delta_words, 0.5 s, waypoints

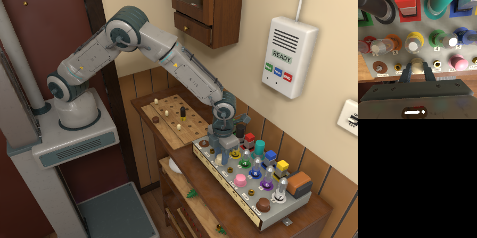R 117 693 668, 1 100 0, 48 0 -88, 31. Base. Camera 776, -3 61 79, 100 5 0

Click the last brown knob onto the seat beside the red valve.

R up 3 tipaway 0 open 14 B500500500
